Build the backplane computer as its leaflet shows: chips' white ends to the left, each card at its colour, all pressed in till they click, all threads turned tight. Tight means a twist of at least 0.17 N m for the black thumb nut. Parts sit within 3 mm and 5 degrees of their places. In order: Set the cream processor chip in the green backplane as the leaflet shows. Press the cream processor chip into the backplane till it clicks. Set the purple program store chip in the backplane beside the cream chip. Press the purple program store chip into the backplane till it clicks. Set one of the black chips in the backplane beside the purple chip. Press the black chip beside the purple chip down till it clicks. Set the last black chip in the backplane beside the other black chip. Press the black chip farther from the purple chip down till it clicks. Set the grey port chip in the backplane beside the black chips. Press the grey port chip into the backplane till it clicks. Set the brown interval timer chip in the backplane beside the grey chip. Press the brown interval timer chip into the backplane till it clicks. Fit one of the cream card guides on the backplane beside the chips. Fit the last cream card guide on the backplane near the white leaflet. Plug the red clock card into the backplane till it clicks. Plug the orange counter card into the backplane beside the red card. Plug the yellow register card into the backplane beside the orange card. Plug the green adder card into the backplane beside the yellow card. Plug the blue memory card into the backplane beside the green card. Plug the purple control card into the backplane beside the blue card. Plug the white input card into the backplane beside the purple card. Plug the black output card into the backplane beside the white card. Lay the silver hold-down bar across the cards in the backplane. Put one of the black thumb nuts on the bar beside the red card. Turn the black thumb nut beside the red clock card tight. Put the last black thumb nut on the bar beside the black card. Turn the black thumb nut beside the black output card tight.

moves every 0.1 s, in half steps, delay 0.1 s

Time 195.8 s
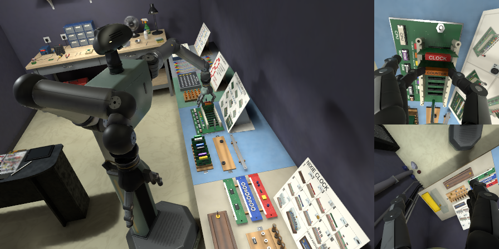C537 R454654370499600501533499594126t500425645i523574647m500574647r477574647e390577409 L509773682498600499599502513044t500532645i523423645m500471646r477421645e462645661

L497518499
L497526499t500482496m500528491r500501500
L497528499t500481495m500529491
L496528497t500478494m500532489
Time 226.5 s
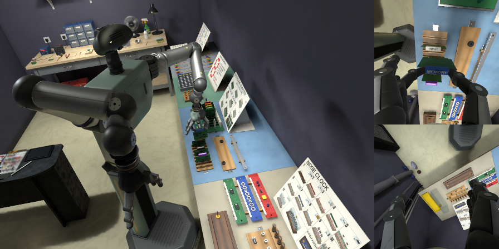C537 R454654369499600501533499594126t500425645i523574647m500574647r477574647e389577409 L492750577498600502599502514044t500533645i523420644m500471646r477414642e495649640

L527476623501500502500r500505502
L528480624501500502500
L531478621501500502500
L531478621501500502500r500505502
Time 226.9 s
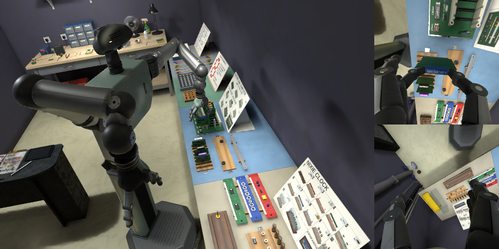C537 R454653370500600501533499594126t500425645i523574647m500574647r477574647e389577409 L498745604496600501599504514044t500533645i523422645m500471646r477418643e469644658

L529478622501500502500e426498521
L527478623501500502500e445496516
Re500500500 L526480621499500503500e468482507
Re500500500 L527484623e486472503
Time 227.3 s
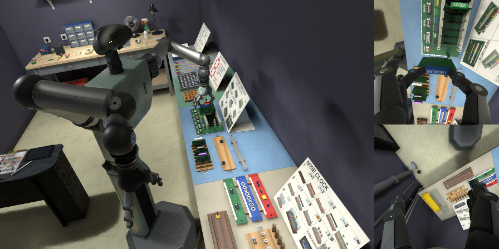C537 R454654370499600501533499594126t500425645i523574647m500574647r477574647e389577409 L505741630494600500599506514044t500533645i523422645m500471646r477422645e452643664

L529494617501500502500
L525522606
L522554590501500502500
L511582555
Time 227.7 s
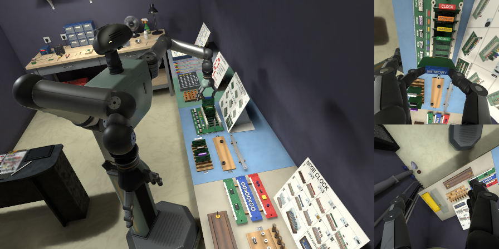C537 R454654370499600501533499594126t500425645i523574647m500574647r477574647e390577409 L510742652493600500599507514044t500533645i523422645m500471646r477423645e450639664

L504594518
L498584501
L497556495
L496526496
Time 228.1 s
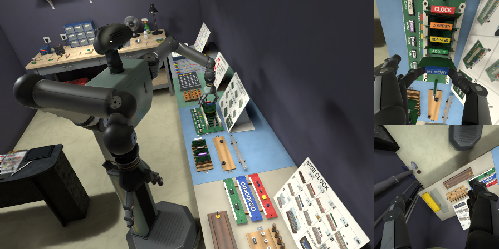C537 R454654370499600501533499594126t500425645i523574647m500574647r477574647e389577409 L512761660491600500599509514044t500533645i523422645m500471646r477423645e460642662

hold
hold
hold
L499498498
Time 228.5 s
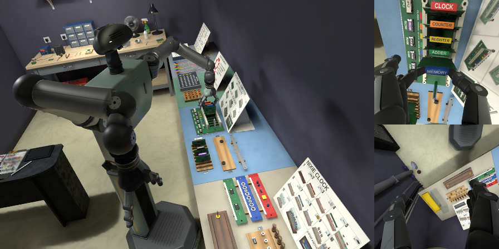C537 R454654370499600501533499594126t500425645i523574647m500574647r477574647e389577409 L512763660492600500599508514044t500533645i523422645m500471646r477423645e461643661

hold
hold
hold
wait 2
L500506500
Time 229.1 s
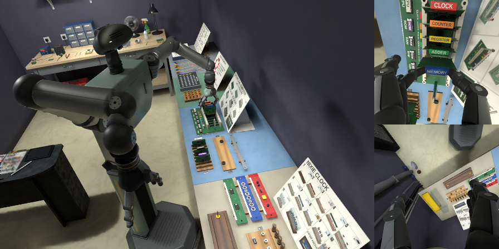C537 R454654370499600501533499594126t500425645i523574647m500574647r477574647e389577409 L512764659492600500599508514044t500533645i523422645m500471646r477423645e461643661

L503512501497500499500
L504514500
L503514501499500498500
L493514499501502493500
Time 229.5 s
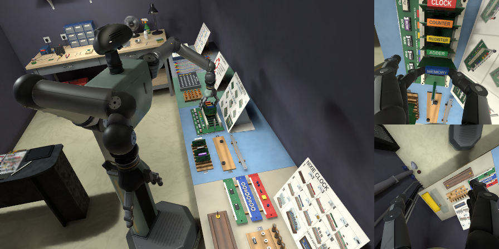C537 R454654370499600501533499594126t500425645i523574647m500574647r477574647e389577409 L513766659492600499599508514044t500533645i523422645m500471646r477423645e463643660

L486510498503500487500
L488504499502500490500
L493498499500500496500
hold
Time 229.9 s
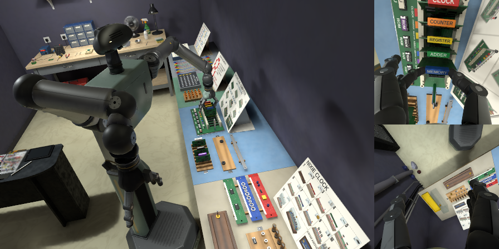C537 R454653370499600501533499594126t500425645i523574647m500574647r477574647e389577409 L512768659498600500599502513044t500533645i523422645m500471646r477423645e460643661

hold
hold
hold
L497510499
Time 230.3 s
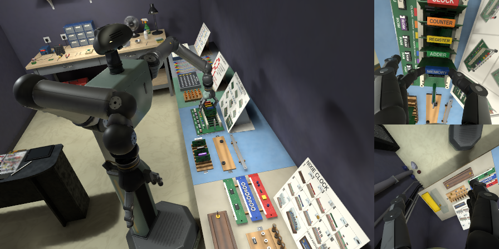C537 R454654370499600501533499594126t500425645i523574647m500574647r477574647e390577409 L512768659498600500599502514044t500533645i523422645m500471646r477423645e460642662

L496522500
L497524499
L500520500
L500518500
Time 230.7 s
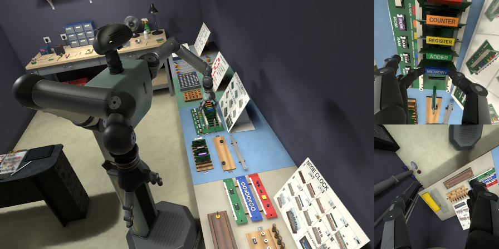C537 R454654370499600501533499594126t500425645i523574647m500574647r477574647e389577409 L512773659498600500599502513044t500533645i523422645m500471646r477423645e462644661

L497518499
L495522498
L496530500t500482496m500527492
L497530499t500479495m500531490
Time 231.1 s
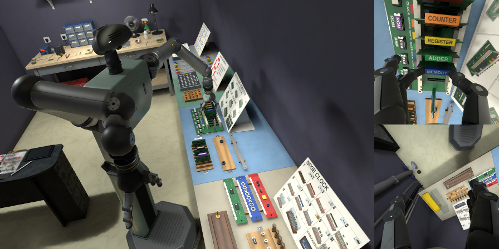C537 R453654369500600501533499594126t500425645i523574647m500574647r477574647e389577409 L512775659499600500599501514044t500533644i523422645m500471645r477423645e464645660

L497528499t500483496m500526493
L498514501t500494499m500509499
L498502501t500501500m500500501
L497498499m500499500
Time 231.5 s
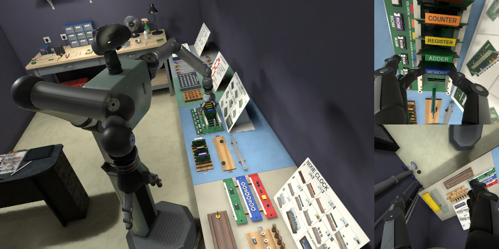C537 R454654369499600501533499594126t500425645i523574647m500574647r477574647e390577409 L512774659499600500599501514045t500533644i523422645m500471645r477423645e464645660

L497496499t500501500
Lt500502500m500499500
Lt500504500m500498500
Lt500507500i500492496m500494500r500492496
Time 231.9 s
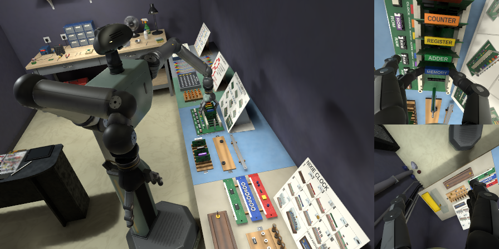C537 R454653370499600501533499594126t500425645i523574647m500574647r477574647e389577409 L512774659498600500599502513049t500535644i523422645m500468646r477423645e464644660

Lt500506501i500486492m500494501r500484491
Lt500503501i500486492
L498486501i500487491r500487492
L497466499i500489492r500490493
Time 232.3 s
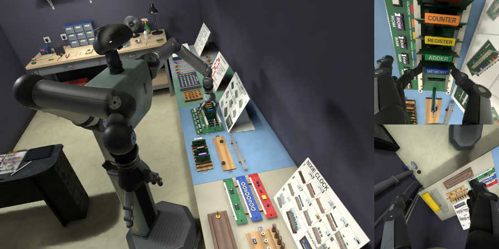C537 R454654370499600501533499594126t500425645i523574647m500574647r477574647e389577409 L512774659498600500599502513060t500540645i523409638m500463647r477409638e464644660

L498460483i500490493r500492494
L499470453r500493495
L502482419i500496497
L504492391
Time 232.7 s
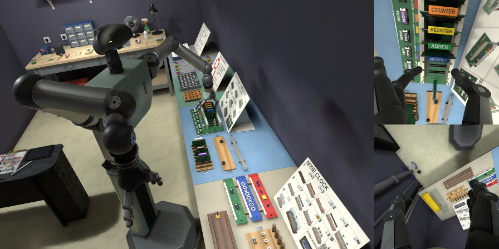C537 R454653370499600501533499594126t500425645i523574647m500574647r477574647e389577409 L512767653499600500599501514060t500540645i523398630m500462647r477399630e460642661

L505496375
L502498369
L498498374
L493498374
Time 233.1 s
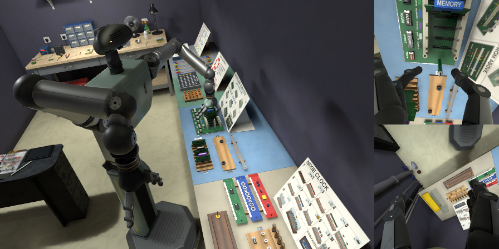C537 R454654370499600501533499594126t500425645i523574647m500574647r477574647e390577409 L513767626499600500599501514060t500540645i523397629m500462647r477398629e467645659

L487498375e565520465
L482498373
L482496373
L472498376
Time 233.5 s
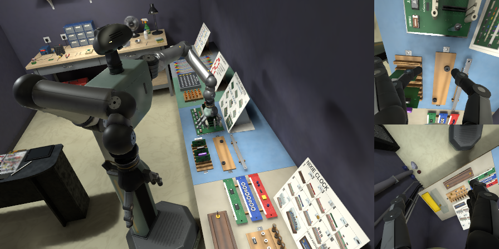C537 R454654370499600501533499594126t500425645i523574647m500574647r477574647e389577409 L511766599499600500599501514060t500540645i523397629m500462647r477398629e480649652

L467498378
L458498380
L451498384
L450498384e568532404
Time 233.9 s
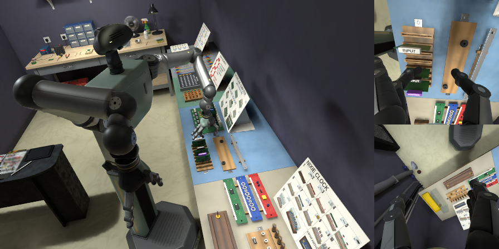C537 R454654370499600501533499594126t500425645i523574647m500574647r477574647e389577409 L504766572499600501599501513060t500540645i523397629m500462647r477398629e495656638

L450498386e565530397
L455498395499500498500e554528393
L461506417
L474516448
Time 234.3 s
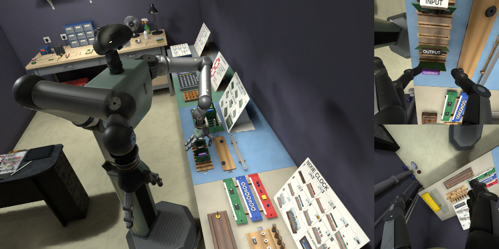C537 R454654370499600501533499594126t500425645i523574647m500574647r477574647e389577409 L494766548499600500599501513060t500540645i523397629m500462647r477398629e509663616

L488518481
L496510497
L499502503498500501500
hold
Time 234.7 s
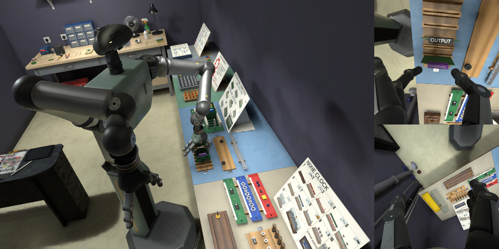C537 R454654370499600501533499594126t500425645i523574647m500574647r477574647e389577409 L491769543499600500599501513060t500540645i523397629m500462647r477398629e511667608

hold
hold
L500512500503500501500t500498500m500503500
L501522502504500500500t500493499i500502502m500511498r500502502
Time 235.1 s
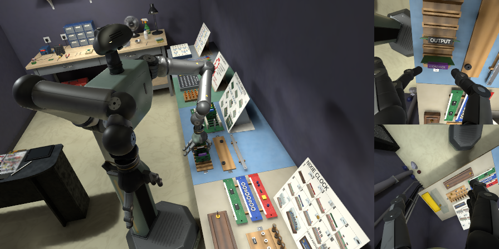C537 R454654370499600501533499594126t500425645i523574647m500574647r477574647e389577409 L492769543499600500599501514060t500540645i523397629m500462647r477398629e511667608

L501526502t500498500i500501500m500503500r500500499
L499522503t500491499i500502502m500511498r500502502
L499514503t500499500i500499499m500500501r500499499
L499506503t500496500m500502500r500498498
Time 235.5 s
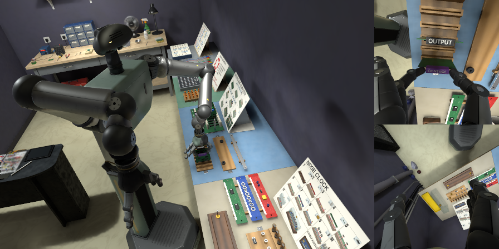C537 R454654370499600501533499594126t500425645i523574647m500574647r477574647e389577409 L492775543499600502599501513047t500535645i523400632m500470646r477400632e511670606

L499504503t500492499i500498498m500512498r500499499
Lt500482496i500502501m500528491r500502502
Lt500474492i500505504m500539483r500505504
Li500506505m500538484r500507505
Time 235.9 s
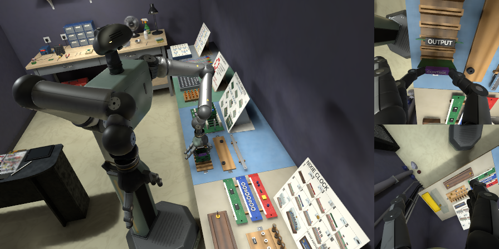C537 R454654370499600501533499594126t500425645i523574647m500574647r477574647e389577409 L492775543499600502599501513044t500533644i523402634m500471646r477401633e511670606

Lt500474492i500505504r500507505
Lt500476493i500504502m500535486r500507505
L499496503t500477494i500503502m500533488r500507504
L499476503t500478494i500502501r500507504
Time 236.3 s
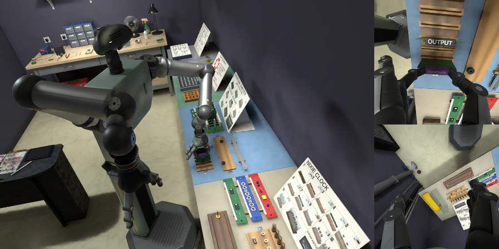C537 R454654370499600501533499594126t500425645i523574647m500574647r477574647e389577409 L492775543499600502599501513043t500533644i523410639m500472646r477409639e511670606

L498454501i500505503m500532488r500505503
L498442501t500479494m500532488r500506503
L498438505t500480495i500505503m500531489r500506503e513456500
L498424514i500504502r500504502e512444510
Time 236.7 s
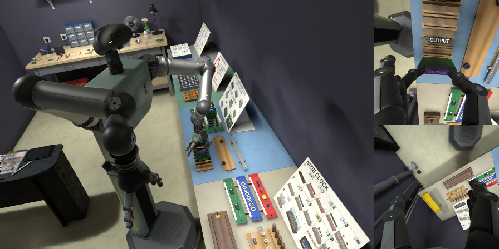C537 R454654370499600501533499594126t500425645i523574647m500574647r477574647e389577409 L492766543499600502599501513044t500532644i523414642m500471646r477417643e512667607

L497416530m500530489r500504502e503442532
L495424563501500502500
L496438596i500502501
L495466616499500503500
